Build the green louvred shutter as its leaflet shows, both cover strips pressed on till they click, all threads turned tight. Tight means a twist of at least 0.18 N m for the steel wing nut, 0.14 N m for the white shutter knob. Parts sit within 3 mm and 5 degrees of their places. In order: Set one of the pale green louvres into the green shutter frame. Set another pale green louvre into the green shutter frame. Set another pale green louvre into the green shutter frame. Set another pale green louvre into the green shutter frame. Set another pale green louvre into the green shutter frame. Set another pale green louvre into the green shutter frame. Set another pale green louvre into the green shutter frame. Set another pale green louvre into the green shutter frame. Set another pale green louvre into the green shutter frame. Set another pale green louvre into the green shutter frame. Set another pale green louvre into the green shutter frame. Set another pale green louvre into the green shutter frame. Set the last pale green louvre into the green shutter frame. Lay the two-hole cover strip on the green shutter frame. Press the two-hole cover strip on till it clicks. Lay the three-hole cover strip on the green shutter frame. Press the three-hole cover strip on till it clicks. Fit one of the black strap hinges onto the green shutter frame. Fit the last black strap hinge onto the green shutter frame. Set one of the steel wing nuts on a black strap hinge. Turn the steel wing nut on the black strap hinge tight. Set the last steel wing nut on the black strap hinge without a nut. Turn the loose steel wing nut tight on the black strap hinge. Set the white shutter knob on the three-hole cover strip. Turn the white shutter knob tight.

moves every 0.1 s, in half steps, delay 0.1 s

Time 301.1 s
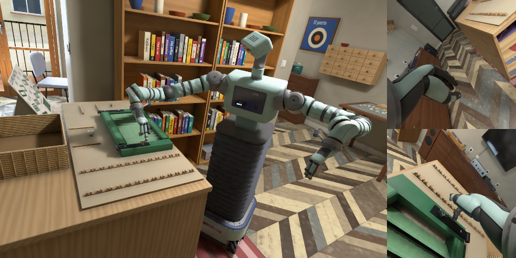C524 R457621500500600500544500410000t533570579i524594602m504534569e473594583 L629605428500600500575500566012t512473604i520449605m506448605e699571489

Rt495498499i500495501
Rt498498500i500501499m500500494
R494506501i500503498
R484514507
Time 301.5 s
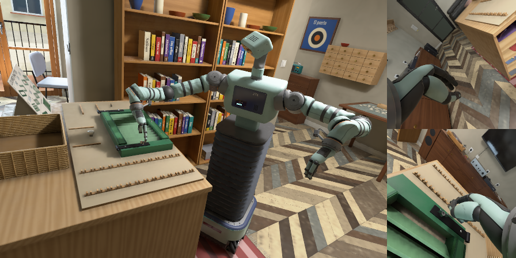C524 R457622500500600500544500410000t528566580i523588604m505533555e472594583 L629605428500600500575500566012t512473604i520449605m506448605e699571489

R475524513t500499500i501504498
R478530510500502500500i501504498
R487530502
R494522499
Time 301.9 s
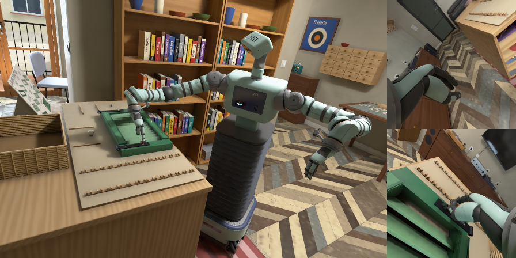C524 R454627502500600500544500410000t528565580i524589604m505533554e473596584 L629605428500600500575500566012t512473604i520449605m506448605e699571489

hold
hold
hold
R482504498
R469504502
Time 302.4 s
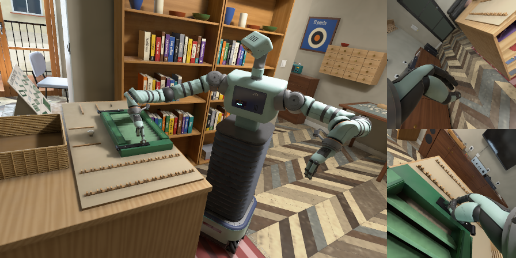C524 R454627502500600500544500410000t528565580i524589604m505533554e473596584 L629605428500600500575500566012t512473604i520449605m506448605e699571489

R467504510i500503498
R473506521i499501498
R486506528i499501498
R500506531
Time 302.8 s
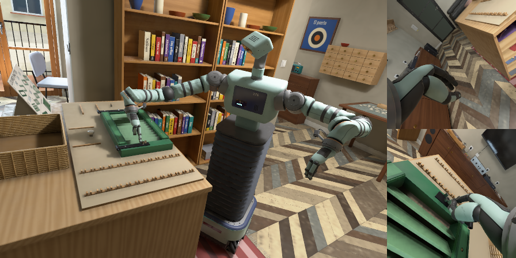C524 R449627505500600500543500410000t528565580i524594602m505533554e472595586 L629605428500600500575500566012t512473604i520449605m506448605e699571489

R514504523i500499499
R526504513i501499499
R529504500
R528504485i503502499
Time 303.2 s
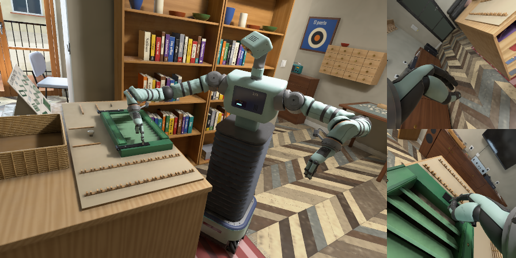C524 R453628510499600500543500410000t528565580i521592600m505533554e472597593 L629604428500600500576500566012t512473604i520449605m506448605e699571489

R518504473i503500501
R507504467i504504499
R493504466i503503500
R478506469i501502500 L495502497
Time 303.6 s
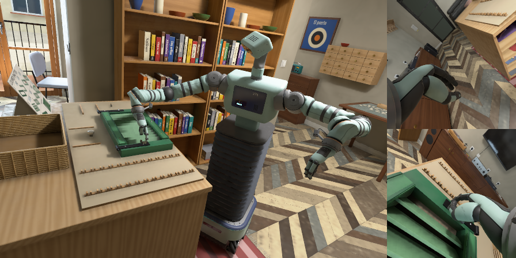C524 R457628505500600500544500410000t528565580i525591601m505533554e473597587 L629605428500600500575500566012t512473604i520449605m506448605e698571489

R467504481
R462504494
R464504507i499498501
R470504518i499499501
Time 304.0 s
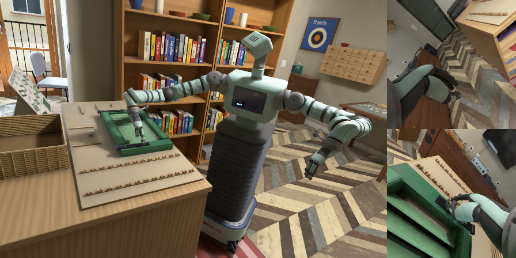C524 R451628502500600500544500410000t528565580i526593601m505533554e473595583 L629605428500600500575500566012t512473604i520449605m506448605e699571489

R483502525i499500500
R496504530i499500500
R511506525
R519506518
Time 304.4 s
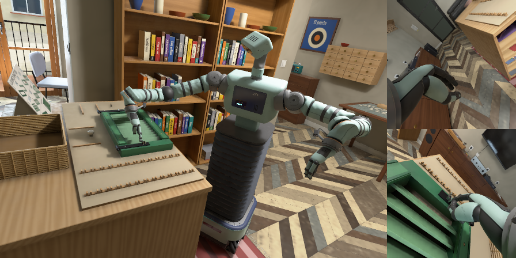C524 R450628508500600500543500410000t528565580i524594601m505533554e472596590 L629604428500600500575500566012t512473604i520449605m506448605e699571489

R525504507
R528504493
R523504478
R513504468i503502499
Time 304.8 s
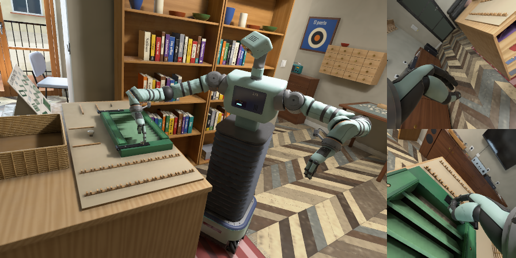C524 R456628509499600500543500410000t528565580i523590603m505533554e472597592 L629604428500600500575500566012t512473604i520449605m506448605e698571489

R499504465
R486506467i502504499
R472504476i500504499
R464504486i500504499
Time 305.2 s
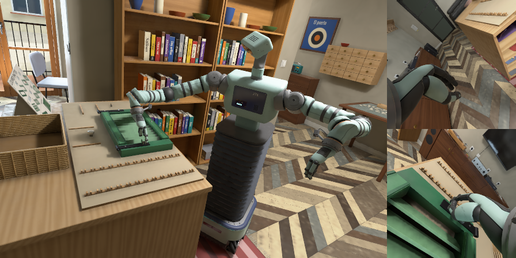C524 R456628503500600500544500410000t528565580i527591602m505533554e473596584 L629605428500600500575500566012t512473604i520449605m506448605e698571489

R463504501i499503499
R465504511i498502499
R475504521i498501499
R486504530i497499500
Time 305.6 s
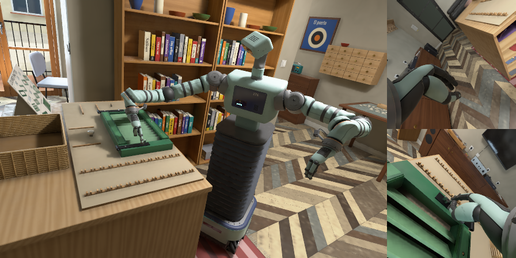C524 R450628504500600500544500410000t528565580i527597600m505533554e473595584 L629605428500600500575500566012t512473604i520449605m506448605e699571489

R500506531i497498501
R513504525i498496502
R524504513i500495502
R530504502i501494503
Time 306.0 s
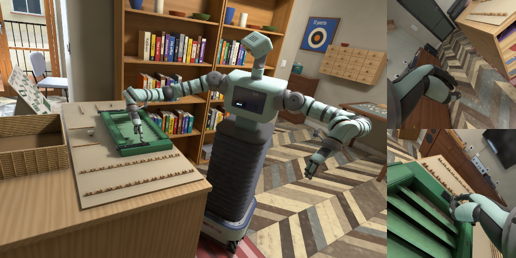C524 R451628509499600500543500410000t528565580i521598599m505533554e472596592 L629604428500600500575500566012t512473604i520449605m506448605e699571489

R529506488i502493503
R523506476i506495502
R513508468i508497501
R501512464i510500500
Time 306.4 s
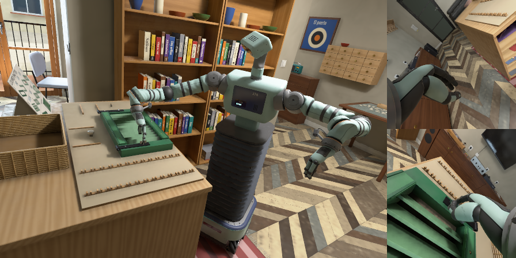C524 R456627507500600499542499409000t528565580i516586603m505533554e472597590 L628604428500600500576500566012t512473604i520449605m506448605e698571489

R488514467i509503500
R477516475i508506499
R470516488i506508498
R465514503i504508498
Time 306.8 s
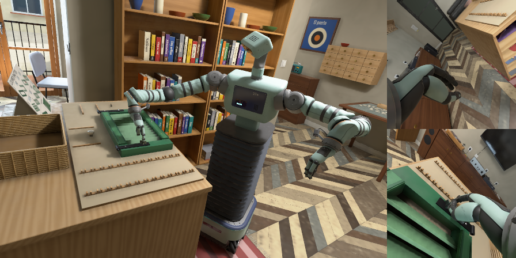C524 R453628502501600499543499410000t528565580i526585604m505533554e473596583 L629605428500600500575500566012t512473604i520449605m506448605e698572489

R470506518i504506498
R482500529i498506498
R497502532i497502499
R510504529i496499501
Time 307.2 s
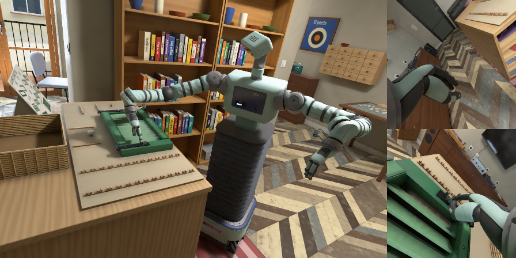C524 R449628506500600500543500410000t528565580i527595601m505533554e472595588 L629604428500600500575500566012t512473604i520449605m506448605e699571489

R519504518i498497501
R527506506i500496502
R528506493i501495502
R526506483i504495502
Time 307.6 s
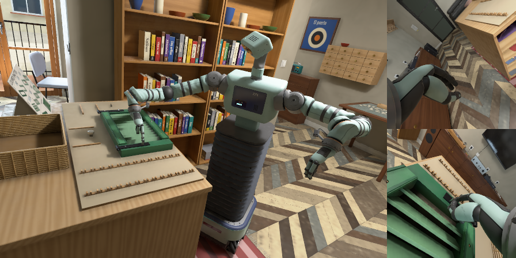C524 R454628509499600500542500409000t528565580i518595601m505533554e472597593 L629604428500600500575500566012t512473604i520449605m506448605e699571489

R520508471i507496501
R509510465
R495512466i510502500
R481516472i509506499
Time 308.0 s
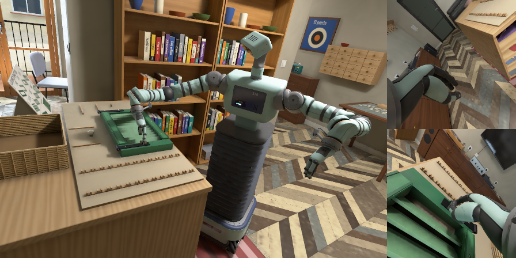C524 R456627505500600499542499409000t528565580i518581604m505533554e473596587 L629604428500600500576500565012t512473604i520449605m506448605e698571489

R473516482i508508498
R469516494i505510497
R476514497i505510497
Ri502507498
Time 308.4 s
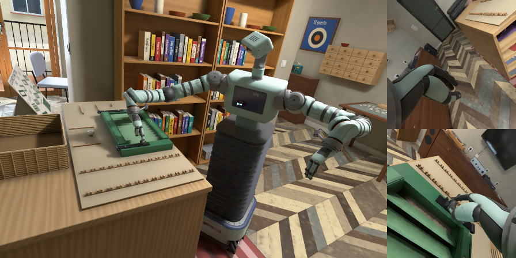C524 R451628502501600500544499410000t528565580i528590602m505533554e473595583 L629605428500600500575500566012t512473604i520449605m506448605e698571489

R494502499i497504499
Ri495500500
R496500497i495498501
R499490494
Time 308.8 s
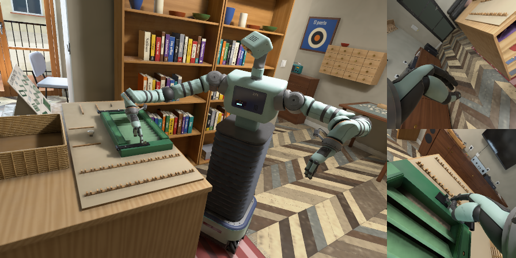C524 R451628503500600500544500410000t528565580i526594601m505533554e473595583 L629604428500600500575500566012t512473604i520449605m506448605e699571489

R503480486
R510478471
R516482460
R514490462
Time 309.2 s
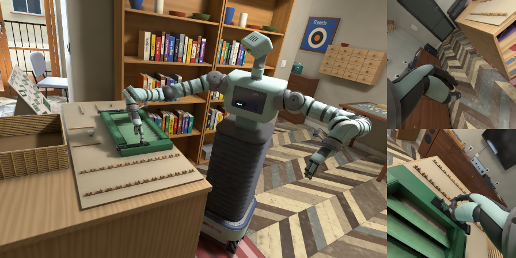C524 R454623499500600500544500410000t528565580i524593602m505533554e473593579 L629604428500600500575500566012t512473604i520449605m506448605e698571489

R510496469
hold
hold
R495504497
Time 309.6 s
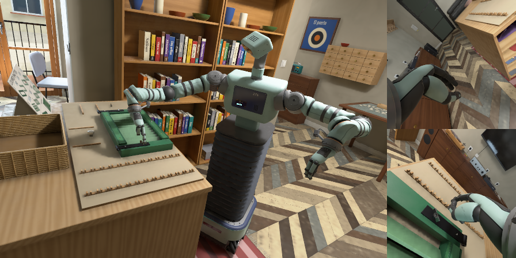C524 R456622494500600500543500410000t528565580i524593602m505533554e474592576 L629605428500600500575500566012t512473604i520449605m506448605e698571489

hold
hold
hold
R485508513
R476514528
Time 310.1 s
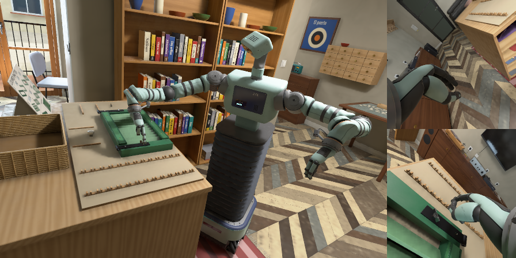C524 R456622494500600500544500410000t528565580i524593602m505533554e474592577 L629605428500600500575500566012t512473604i520449605m506448605e698571489

R470520537
R470526537
R479530520
R491530504
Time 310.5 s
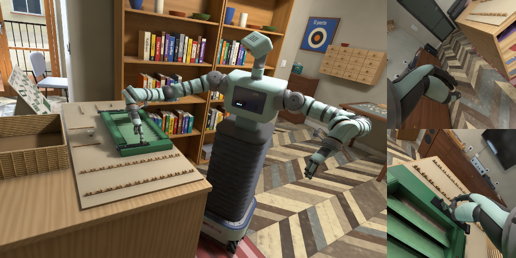C524 R451626502500600500543500410000t528565580i524593602m505533554e473594583 L629604428500600500575500566012t512473604i520449605m506448605e699571489

R495520497
R495510497
hold
hold
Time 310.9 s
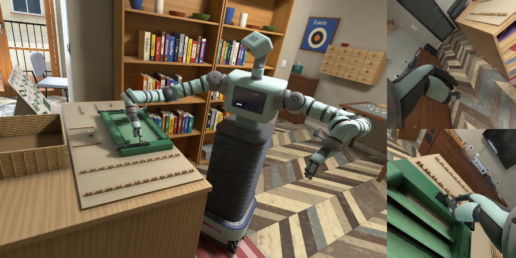C524 R451629502500600500544500410000t528565580i524593602m505533554e473595583 L629605428500600500575500566012t512473604i520449605m506448605e699571489

R486504507
R480504516
R485504521
R495504524
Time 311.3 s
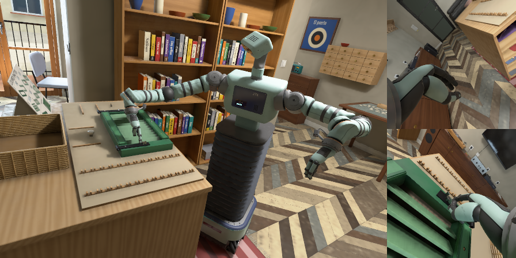C524 R449629505500600500543500410000t528565580i524594602m505533554e472595586 L629604428500600500575500566012t512473604i520449605m506448605e699571489

R506504522
R514504519i501497501
R521506508500498498500
R523506497i502497501
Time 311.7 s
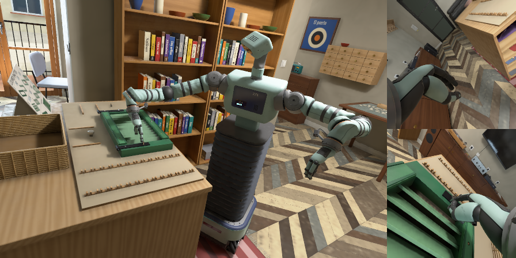C524 R452629510500600500543500410000t528565580i522593602m505533554e472596592 L629604428500600500575500566012t512473604i520449605m506448605e699571489

R522504484i503499500
R517504477
R506504471i503502499
R496504469
